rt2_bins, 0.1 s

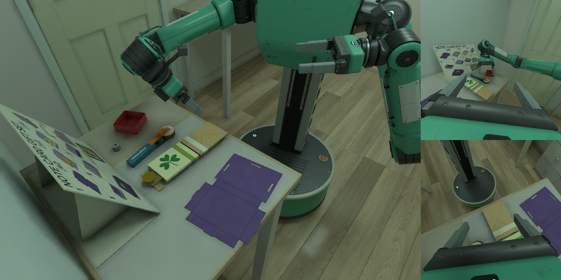R 560 -187 136, -42 36 -83, 50 86 12, 104. L 461 91 297, 33 -94 -13, -94 -33 -3, 110. Base. Camera 1088 213 598, -61 -39 -68, -50 86 -5

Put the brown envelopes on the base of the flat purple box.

0 131 138 116 117 122 149 14 128 128 128 128 128 128 0 128 128 128
